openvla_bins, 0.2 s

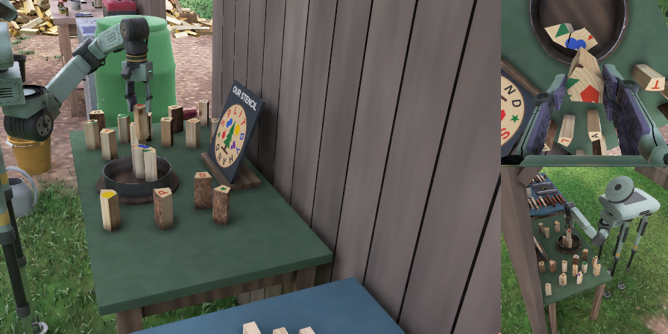R -362 -200 1549, -3 89 45, -96 -15 24, 44. Base. Camera 775, 4 -90 -44

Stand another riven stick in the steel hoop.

115 135 114 125 181 155 80 128 128 128
